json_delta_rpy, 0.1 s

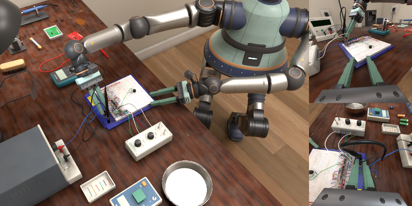R 529 -539 51, 45 49 -75, 74 -68 0, 9. L 418 -379 20, 22 -93 -28, -97 -23 0, 36. Camera 1093 -276 817, -63 -9 -77, -17 98 2

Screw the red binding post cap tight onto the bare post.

{"right": {"position": {"x": 0.0, "y": -0.1, "z": -0.9}, "grip": 0.00}}
